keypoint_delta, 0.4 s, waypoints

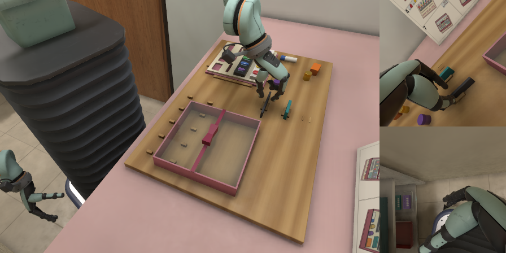R -427 704 312, 88 47 -3, -44 80 -41, 81, tips 13 -10 103, 18 89 104, 3 90 105. L 189 400 465, 0 100 1, -90 0 44, 8, tips 13 -25 105, 13 -54 105, 5 -37 63. Base. Camera 1255, -2 74 67, 100 2 0

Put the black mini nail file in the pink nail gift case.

R500500500t500500500i500500500m500500500 L501519499503499498495499502t500500500i500500500m500500500 B500500500
